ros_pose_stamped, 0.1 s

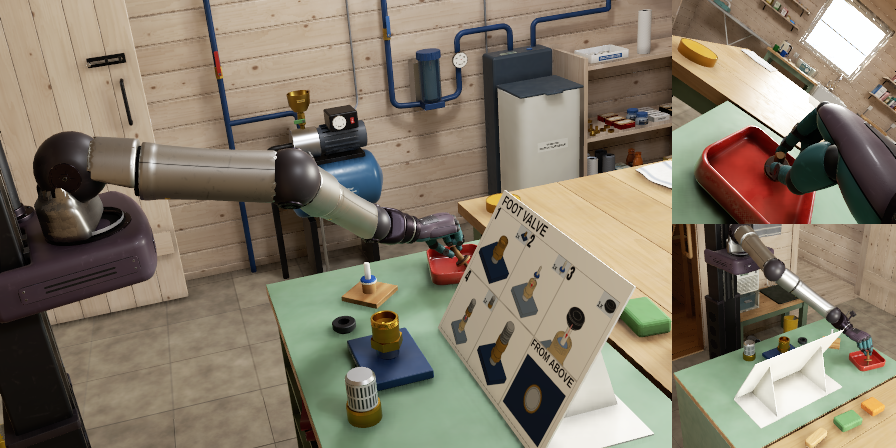R 786 96 54, 49 4 -87, 87 -6 48, 2, tips 15 34 124, 16 57 126, 6 45 63, -10 42 56, -22 42 51. Camera -14 -1262 805, 33 86 -39, 91 -40 -12
pose: {position: {x: 0.7860, y: 0.0961, z: 0.0535}, orientation: {x: 0.701, y: 0.667, z: 0.198, w: 0.157}}
gripper: {position: 0.0018}
thumb: {thumb_x: 0.0150, thumb_y: 0.0342, thumb_z: 0.1244}
index: {index_x: 0.0160, index_y: 0.0570, index_z: 0.1258}
middle: {middle_x: 0.0065, middle_y: 0.0449, middle_z: 0.0628}
ring: {ring_x: -0.0099, ring_y: 0.0423, ring_z: 0.0561}
little: {little_x: -0.0219, little_y: 0.0422, little_z: 0.0509}

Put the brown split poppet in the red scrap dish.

pose: {position: {x: 0.7860, y: 0.0965, z: 0.0553}, orientation: {x: 0.701, y: 0.667, z: 0.198, w: 0.157}}
gripper: {position: 0.0000}
thumb: {thumb_x: 0.0150, thumb_y: 0.0332, thumb_z: 0.1244}
index: {index_x: 0.0160, index_y: 0.0580, index_z: 0.1258}
middle: {middle_x: 0.0064, middle_y: 0.0449, middle_z: 0.0626}
ring: {ring_x: -0.0099, ring_y: 0.0413, ring_z: 0.0561}
little: {little_x: -0.0215, little_y: 0.0422, little_z: 0.0508}
